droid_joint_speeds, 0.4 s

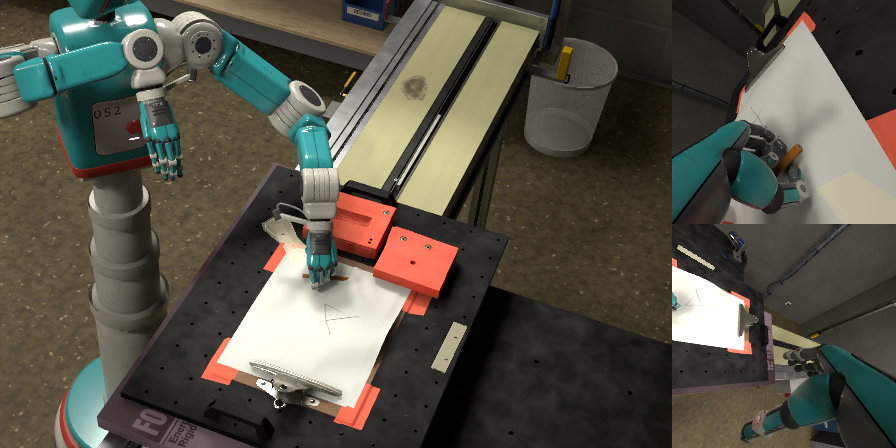R joints 125 17 -85 105 -95 95 -92, 321 21 321, 0 0 -100, 100 0 0, 63, tips 10 -8 81, 14 69 82, 3 70 83, -8 70 80, -19 69 68. L joints 25 48 -23 92 53 -58 -2, 388 237 42, -1 0 -100, -95 31 0, 11, tips 11 -16 72, 11 -45 73, 4 -29 49, -7 -27 44, -14 -26 39. Torso joints 386. Camera 1568 -301 1414, -65 32 -69, 39 92 5

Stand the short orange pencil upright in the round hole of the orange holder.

[0.00, 0.00, 0.00, 0.00, 0.00, 0.00, 0.00, 0.00, 0.000, 0.000, 0.000, 0.000, 0.000, 0.000, 0.000, 0.000, 0.000, 0.000, 0.000, 0.000, 0.000, 0.000, 0.000, 0.01, 0.00, 0.00, 0.00, 0.01, -0.02, 0.00, 0.85, 0.002, -0.001, -0.001, 0.000, 0.000, 0.000, 0.000, 0.000, 0.000, 0.000, 0.000, 0.000, 0.000, 0.000, 0.000, 0.000]
